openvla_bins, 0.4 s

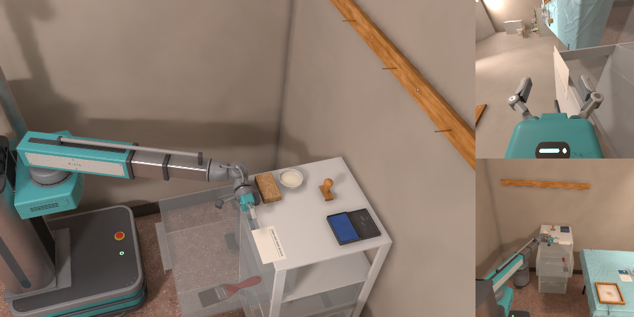R 52 211 1477, 25 82 -52, -5 55 84, 70. Camera 1455, 1 -69 -73

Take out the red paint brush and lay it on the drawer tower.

130 134 122 128 128 128 255
